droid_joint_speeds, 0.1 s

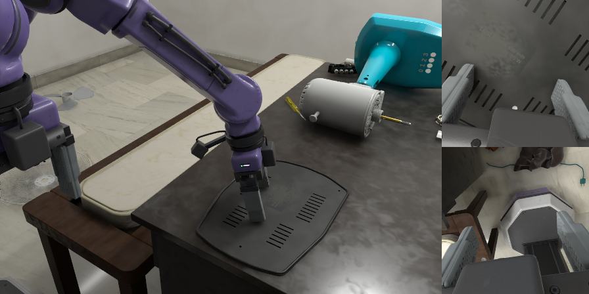R joints 122 2 75 78 92 103 -142, 456 77 204, 0 0 -100, 0 -100 0, 94. L joints 126 -2 -33 90 59 -41 -21, 559 450 18, 23 10 -97, 39 -92 0, 94. Torso joints 508. Camera 807 -81 489, -46 72 -52, 84 55 1

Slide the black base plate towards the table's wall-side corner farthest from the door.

[0.00, 0.00, 0.00, -0.01, 0.00, 0.01, -0.01, 0.00, -0.52, 0.30, -0.11, -1.15, -0.10, -0.55, 0.63, 0.00, -0.003]
